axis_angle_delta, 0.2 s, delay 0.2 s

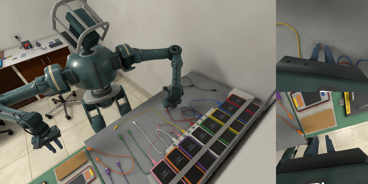R 332 -329 119, 17 4 -99, 14 -99 -1, 23. L 340 367 32, -33 7 -94, 22 98 0, 19. Base. Camera 852 -43 766, -70 27 -66, 44 89 -10

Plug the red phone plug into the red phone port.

right position: 0.0 0.0 0.0
left position: 0.0 0.0 -0.4
base: 0.0 0.0 0.0
